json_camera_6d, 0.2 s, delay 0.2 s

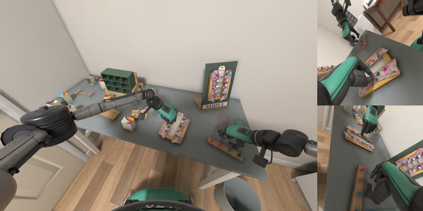R 326 173 512, 7 62 78, -57 -61 54, 7, tips 17 31 107, 18 63 107, 6 43 74, -10 40 66, -21 39 59. L 63 98 608, 15 56 81, -90 -26 35, 0, tips 15 -42 125, 16 -53 126, 6 -44 68, -10 -41 60, -21 -40 55. Base. Head 0 41. Camera 538, 0 -69 -72
{"right": {"position": [0.326, 0.173, 0.512], "rotation": [-0.816, 0.483, -0.317, -0.574, -0.614, 0.542], "gripper": 0.007, "thumb": [0.017, 0.031, 0.107], "index": [0.018, 0.063, 0.107], "middle": [0.006, 0.043, 0.074], "ring": [-0.010, 0.040, 0.066], "little": [-0.021, 0.039, 0.059]}, "left": {"position": [0.063, 0.098, 0.608], "rotation": [-0.410, 0.785, -0.464, -0.899, -0.263, 0.350], "gripper": 0.000, "thumb": [0.015, -0.042, 0.125], "index": [0.016, -0.053, 0.126], "middle": [0.006, -0.044, 0.068], "ring": [-0.010, -0.041, 0.060], "little": [-0.021, -0.040, 0.055]}, "base": [0.000, 0.000, 0.000], "head": [0.000, 0.720]}

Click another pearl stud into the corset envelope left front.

{"right": {"position": [0.326, 0.173, 0.512], "rotation": [-0.816, 0.483, -0.317, -0.574, -0.614, 0.542], "gripper": 0.007, "thumb": [0.017, 0.031, 0.106], "index": [0.018, 0.063, 0.108], "middle": [0.006, 0.043, 0.074], "ring": [-0.010, 0.040, 0.065], "little": [-0.021, 0.039, 0.060]}, "left": {"position": [0.063, 0.094, 0.604], "rotation": [-0.410, 0.785, -0.464, -0.899, -0.263, 0.350], "gripper": 0.000, "thumb": [0.016, -0.050, 0.122], "index": [0.017, -0.045, 0.123], "middle": [0.006, -0.044, 0.066], "ring": [-0.010, -0.042, 0.059], "little": [-0.021, -0.041, 0.053]}, "base": [0.000, 0.000, 0.000], "head": [-0.001, 0.719]}
